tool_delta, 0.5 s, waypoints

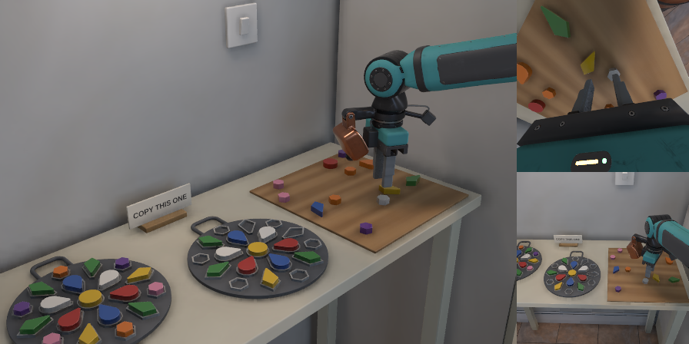R 254 541 1131, 0 100 -1, 23 -1 -97, 35. Camera 597, -1 42 91, 100 2 0

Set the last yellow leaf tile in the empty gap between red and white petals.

R527476508501501539500
